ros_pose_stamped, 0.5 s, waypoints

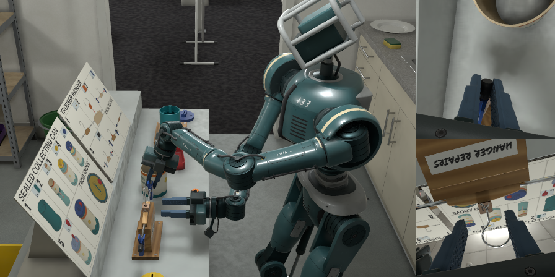R 539 67 132, 97 -25 0, 25 97 0, 48. L 556 -101 111, 33 -10 -94, -91 24 -34, 14. Base. Camera 744 1344 1104, -22 -84 -49, -97 25 1
right_pose: {position: {x: 0.5390, y: 0.0672, z: 0.1323}, orientation: {x: 0.089, y: 0.700, z: -0.092, w: 0.703}}
right_gripper: {position: 0.0476}
left_pose: {position: {x: 0.5559, y: -0.1011, z: 0.1112}, orientation: {x: -0.601, y: 0.780, z: -0.141, w: 0.103}}
left_gripper: {position: 0.0135}
base: {forward: 0.0000, left: 0.0000, turn_left: 0.000}

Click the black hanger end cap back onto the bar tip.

right_pose: {position: {x: 0.5389, y: 0.0671, z: 0.1323}, orientation: {x: 0.089, y: 0.700, z: -0.092, w: 0.702}}
left_pose: {position: {x: 0.5603, y: -0.0855, z: 0.1098}, orientation: {x: -0.601, y: 0.780, z: -0.139, w: 0.104}}
left_gripper: {position: 0.0000}
base: {forward: 0.0000, left: -0.0002, turn_left: -0.001}
